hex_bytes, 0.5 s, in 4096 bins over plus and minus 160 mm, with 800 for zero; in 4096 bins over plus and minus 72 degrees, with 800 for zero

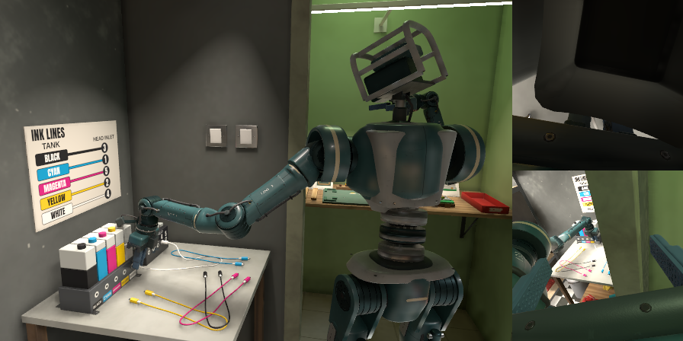R 478 6 1373, -97 14 -21, -21 0 98, 110. L -386 516 1082, -26 96 5, 23 1 97, 12. Base. Camera 570, 0 18 98, 100 -1 0

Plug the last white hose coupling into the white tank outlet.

8008008008008008000007FB8008038007FA7FFC397FF7FC800
